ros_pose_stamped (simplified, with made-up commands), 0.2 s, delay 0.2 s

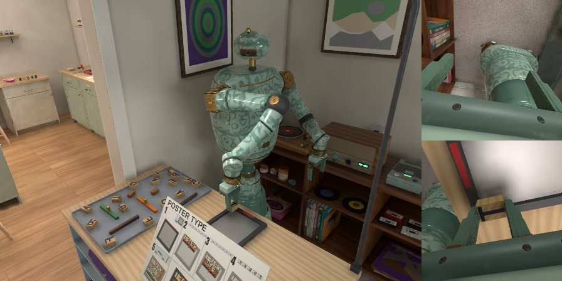R 291 -381 917, -1 1 -100, 7 -100 -1, 39. L 331 207 839, 0 0 -100, 0 -100 0, 110. Base. Camera 1048 -1099 1711, -70 57 -42, 64 76 -4
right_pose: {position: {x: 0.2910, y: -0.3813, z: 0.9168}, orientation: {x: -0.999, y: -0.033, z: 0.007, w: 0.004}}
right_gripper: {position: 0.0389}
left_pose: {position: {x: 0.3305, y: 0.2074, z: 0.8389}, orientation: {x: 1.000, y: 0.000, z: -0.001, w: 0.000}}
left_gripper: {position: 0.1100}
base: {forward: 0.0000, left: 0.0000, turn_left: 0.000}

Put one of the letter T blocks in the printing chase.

right_pose: {position: {x: 0.2893, y: -0.3795, z: 0.8960}, orientation: {x: -0.999, y: -0.033, z: 0.006, w: 0.003}}
right_gripper: {position: 0.0296}
left_pose: {position: {x: 0.3306, y: 0.2073, z: 0.8390}, orientation: {x: 1.000, y: 0.000, z: 0.000, w: 0.000}}
